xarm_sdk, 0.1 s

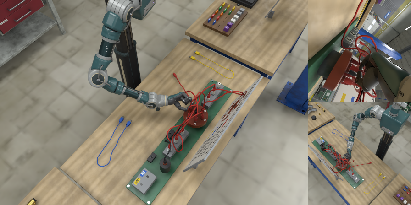R 481 -225 923, 99 -14 -11, 14 99 7, 0, tips 17 36 106, 19 53 108, 7 45 63, -10 43 56, -22 41 51. Base. Camera 721 -949 2181, -29 44 -85, 87 49 -5
arm.set_servo_cartesian([481.3, -225.5, 922.6, 145.6, 82.6, 137.5])
arm.set_gripper_position(0)
arm.move_thumb(16.9, 36.4, 106.2)
arm.move_index(19.0, 53.2, 107.6)
arm.move_middle(6.6, 44.7, 63.1)
arm.move_ring(-9.9, 43.2, 56.0)
arm.move_little(-21.7, 41.4, 51.0)
base.move(0.0, 0.0, 0.0)

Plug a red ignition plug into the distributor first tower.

arm.set_servo_cartesian([481.7, -225.6, 922.9, 145.2, 82.6, 137.1])
arm.move_thumb(17.9, 32.4, 106.2)
arm.move_index(18.0, 61.2, 107.6)
arm.move_middle(6.6, 44.7, 69.1)
arm.move_ring(-9.9, 42.2, 61.0)
arm.move_little(-20.7, 39.4, 56.0)
base.move(0.0, 0.1, 0.0)
